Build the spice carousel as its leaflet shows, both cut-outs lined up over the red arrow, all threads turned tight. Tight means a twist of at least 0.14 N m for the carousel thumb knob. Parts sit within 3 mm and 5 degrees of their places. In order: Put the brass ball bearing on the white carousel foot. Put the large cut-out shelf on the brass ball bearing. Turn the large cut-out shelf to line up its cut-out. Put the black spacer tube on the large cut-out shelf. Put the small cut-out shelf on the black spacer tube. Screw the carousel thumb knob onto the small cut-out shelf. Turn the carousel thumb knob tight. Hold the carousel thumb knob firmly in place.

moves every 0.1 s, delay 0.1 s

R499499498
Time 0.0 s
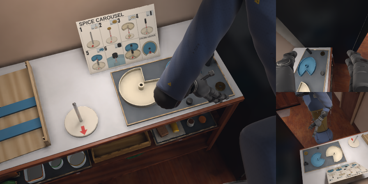C559 R578743410561559552542531415152t500408677i515590678m485590678e564595389

B500503499
B499512495
B498524490
B497536485
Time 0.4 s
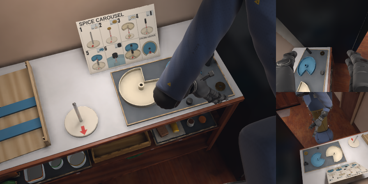C559 R577744408562560551541531414152t500408677i515590678m485590678e561595387

B496546481
B495555477
B495562475
B495566473
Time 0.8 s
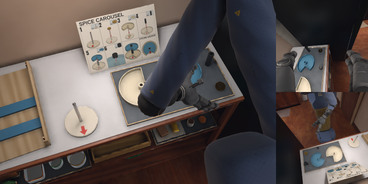C559 R567743399565559548536531412152t500408677i515590678m485590678e553595380

B495567473
R501499500 B494566473
B495562475
B495556477
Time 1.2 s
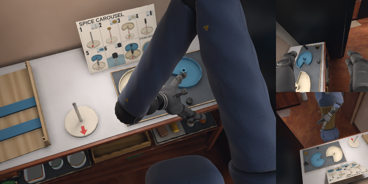C559 R552743387569559542529531409152t500408677i515590678m485590678e535595368

B496549480
B496539484
B498527489
B499514494
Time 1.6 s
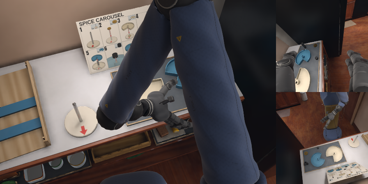C559 R542743380571559539524531408152t500408677i515590678m485590678e525595363

hold
hold
hold
hold
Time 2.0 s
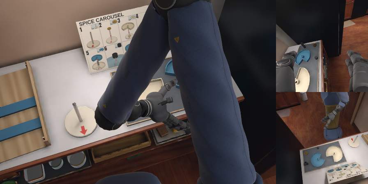C559 R543743380571559538524531408152t500408677i515590678m485590678e525595363

hold
hold
hold
hold
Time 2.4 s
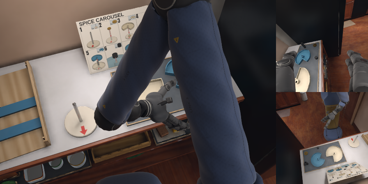C559 R542743380571559539524531408152t500408677i515590678m485590678e524595362

hold
hold
hold
hold
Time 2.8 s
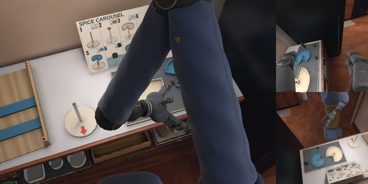C559 R543743380571559539524531408152t500408677i515590678m485590678e525595363

hold
hold
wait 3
R499499500t500501500i500499500m500499500
R502501506500499500500t500509500i500491500m500491500e495497496
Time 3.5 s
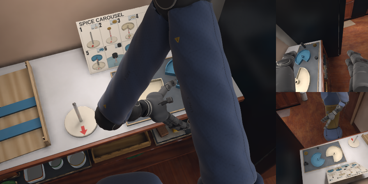C559 R543743380571559539524531408152t500408677i515590678m485590678e525595363

R507503513499497499500t500512500i500488500m500488500e492494493
R511505522498495499500t500511499i500489499m500489499e503498499
R514507530497493499500t500508499i500490499m500490499e528509516
R520510538496491499500t500506500i500489500m500489500e553521531
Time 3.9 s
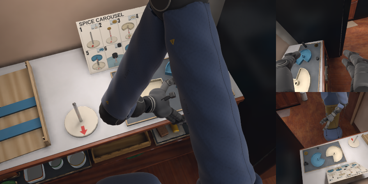C559 R547746390569559541530528409130t500423676i515575678m485575678e527595363

R524513543495488498500t500506500i500488500m500488500e567529536
R526514544495485497500t500506500i500488500m500488500e571533533
R526514544495484496500t500507500i500488500m500488500e571533527
R525513543495483496500t500508500i500488500m500488500e572533521
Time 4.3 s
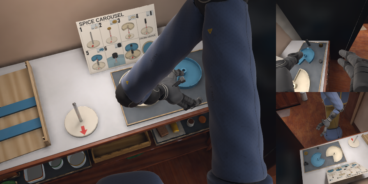C559 R557751406564561547545520413110t500429677i515562678m485562678e548604373

R525514541495482495500t500509500i500488500m500488500e572533516
R528515540495481494500t500509500i500488497m500488497e572533511
R531517540495481493500t500509500i500488491m500488491e572534506
R532518539496481493500t500510500i500492492m500492492e573534501
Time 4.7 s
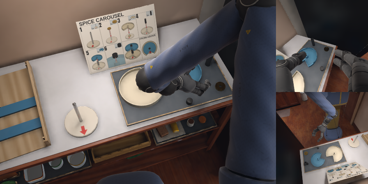C559 R570759427555561557568506427080t500441677i515544674m485544674e584619380

R533518538497481493500t500510500i500495493m500495493e576533495
R534520535497481494500t500511495i500496493m500496493e577534489
R535521531497481494500t500512489e580534482
R537523526498483494500t500510490i500499498m500499498e580535477
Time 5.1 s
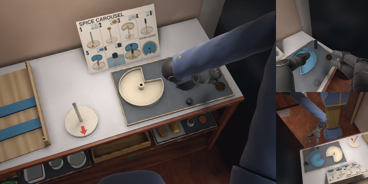C559 R584769442546560566585493447059t500456672i515537665m485537665e612632377

R538523522499484494500t500507500i500495498m500495498e578537472
R537523515499486495500t500499501i500500499m500500499e577536466
R537523508499487495500t500501495i500501500m500501500e576536460
R534521502500489496500t500505496i500498499m500498499e573539456
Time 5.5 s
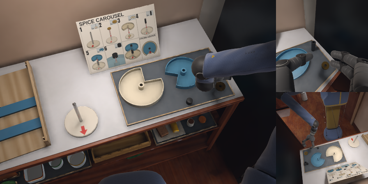C559 R598778450539559571591485462052t500461669i515535663m485535663e634642369

R531520496501491497500t500499497i500501500m500501500e566539455
R525516493501493498500t500499497e556534456
R517512493501494499500t500498498e543528463
R509506495e529519472
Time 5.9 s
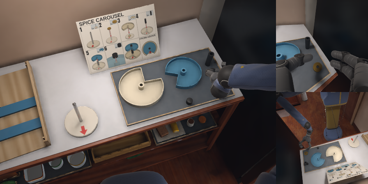C559 R611787449534557575594480473052t500462662i515536663m485536663e661659350

R503501497
R499498498
hold
hold
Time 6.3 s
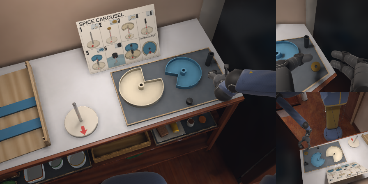C559 R613788448532557576595480475052t500461663i515536663m485536663e665662347

hold
hold
R498497498
R497496498
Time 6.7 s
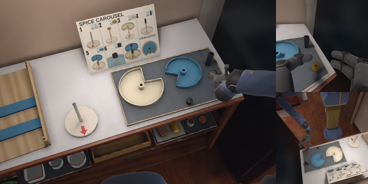C559 R613788448532557576595480475052t500461663i515536663m485536663e665662347

hold
hold
hold
R500505500e504511498
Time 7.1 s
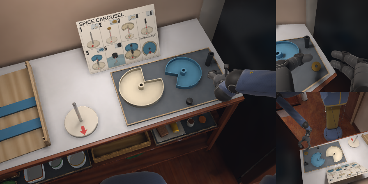C559 R612788448532557576595481475052t500461663i515536663m485536663e665661347

R501513502e507522497
R502523504499501500500e505530498
R503529506499503500500e501536502
R503534508499508501500e488535516
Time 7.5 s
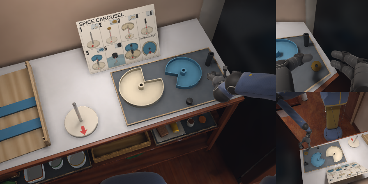C559 R613797450534558574594480473052t500461663i515536663m485536663e666673347

R503537509499512501500e477535527
R501533508499512501500e477535524
R501528505499510501500e482531517
R500521502499507501500
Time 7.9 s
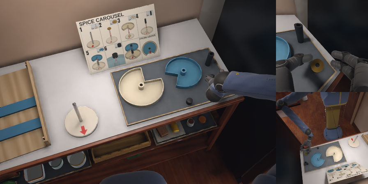C559 R615812454544560567589481459052t500461663i515536663m485536663e658687355

R500514501
R499507500
hold
hold
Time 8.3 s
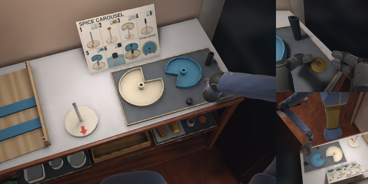C559 R615816454546560565588481456052t500461663i515536663m485536663e655690358

R500498499500501500500
hold
R499498499
R499498499
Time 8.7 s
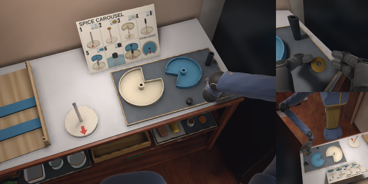C559 R616816454546560565588481456052t500461663i515536663m485536663e655690358

R499504499500499500500
R499511499500497500500
R499516498e501507499
R498517499501498500500e504514496
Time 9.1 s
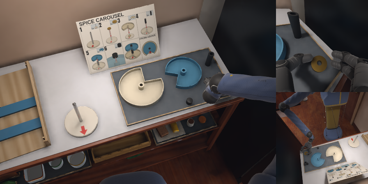C559 R616821454545560566589481458052t500461663i515536663m485536663e655691358

R498515498e502515496
R499510498
R499504498
Rt500499500
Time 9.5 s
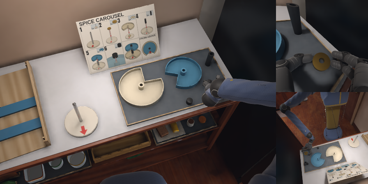C559 R615825455544560567589482458052t500462662i515536663m485536663e656695357

hold
hold
Rt500500499i500493497m500493497
Rt500501500i500499500m500499500
Rt500504499i500499500m500498500
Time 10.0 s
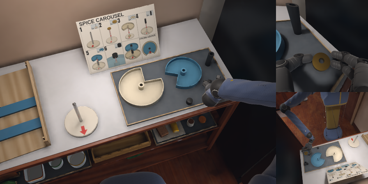C559 R615825455544560567589482458049t500462661i515533662m485535662e656695357

R500502497t500507498i500499500m500497499
Rt500507498i500497499m500495499
Rt500505498i500497498
Rm500495499
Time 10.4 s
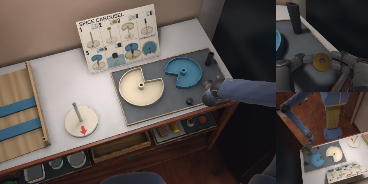C559 R615825455544560567589481459046t500465660i515532662m485535662e655695357

R499502497500500500500t500506497i500497497m500494497
hold
Rt500507497i500496498m500491497
R500499497
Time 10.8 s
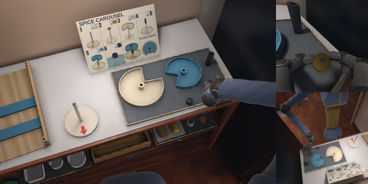C559 R615826455544560567589481459043t500467658i515528659m485536661e655695357

R500496497
R500492497
R499488498
R499486498
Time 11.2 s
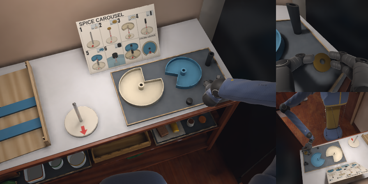C559 R616823454544560567589481459041t500467658i515527658m485535661e657694356

R498485498t500505499m500490496
R499485499
R499485500
R499488500
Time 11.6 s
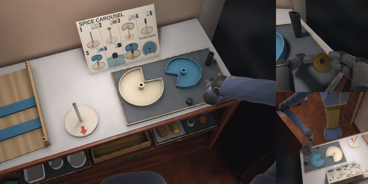C559 R615818454544560567589481459041t500467659i515527658m485535661e658692355

R499493499
hold
hold
R491496496
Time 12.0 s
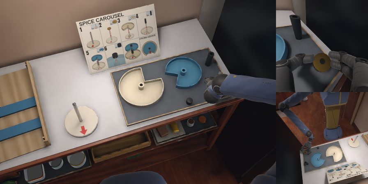C559 R615817454544560567589481459041t500467659i515527658m485535661e659692355

R482493492
R471490488500499500500
R464488486500498500500
R455486482500496500500
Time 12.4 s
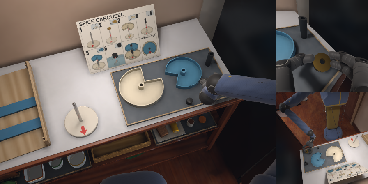C559 R605814450542560568590482460041t500467659i515527658m485535661e656694357

R451485480500495499500e482507516
R448484479500494499500e479506518
R446484480500493500500e478506517
R446484479500492500500e479507516
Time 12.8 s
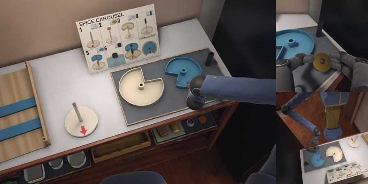C559 R584808442536560571593482469041t500467659i515527658m485535661e648697363

R447484479500491499500e477506517
R447484478500491499500e475505519
R447484479500490500500e469493521
R446485478500490500500e460477529
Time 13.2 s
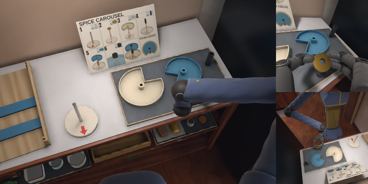C559 R562802434525560576597482482041t500467659i515527658m485535661e637697371

R446484478500489499500e450460534
R446483478500489499500e442452533
R447484478499489499500e445456528
R448484478499489499500e445459522
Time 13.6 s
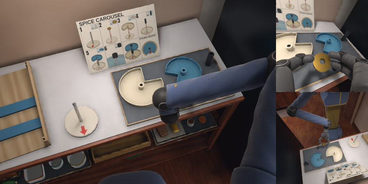C559 R540796426513560579598481499041t500467659i515527658m485535661e614681385

R448484477499489500500e453470518
R448484477499489500500e460480513
R448485478499489500500e457474510
R448484477500489500500e456475508
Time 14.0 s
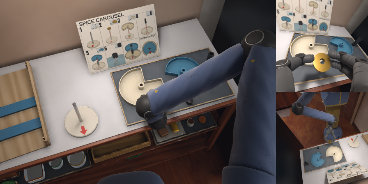C559 R518791418499560580597481515041t500467659i515526658m485535661e592669392

R447483478500489500500e464485506
R448485477499489499500e474491503
R448484477499489500500e477492502
R448484477500489500500e472492502
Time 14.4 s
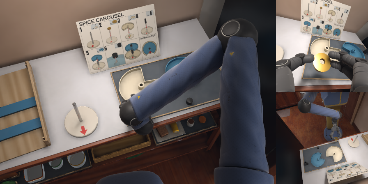C559 R496784410487561578593481530041t500467659i515526658m485535661e574663394

R447485476500489500500e460478500
R448485477500490500500e458475498
R447485477500490500500e466483497
R448486477499491500500t500505499m500489496e474494498
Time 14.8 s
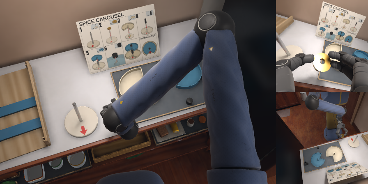C559 R477779402477560576589481542041t500467659i515526658m485535661e558656394

R449485478499492500500e472495497
R449486478500493501500e469495496
R450488478500494501500e468495495
R455490480500495500500e458482489
